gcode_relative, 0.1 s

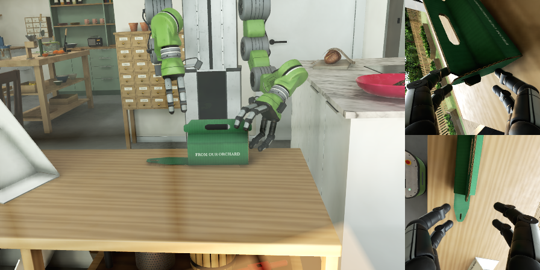R 630 -36 171, 21 10 -97, 95 20 23, 80, tips 18 -48 147, 18 48 147, -18 47 147, -18 -47 147. L 649 178 90, 57 -53 -63, -46 42 -78, 80, tips 19 48 147, 18 -48 147, -18 -48 147, -18 48 147. Base. Camera 1745 180 419, -95 -12 -28, -12 99 -4

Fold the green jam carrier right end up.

T1 G91 G1 X2.0 Y-12.6 Z-1.7 A0.9 B-2.8 C2.6 S79.7
T2 G91 G1 X-0.2 Y0.0 Z-0.5 A0.0 B0.0 C0.0 S80.2
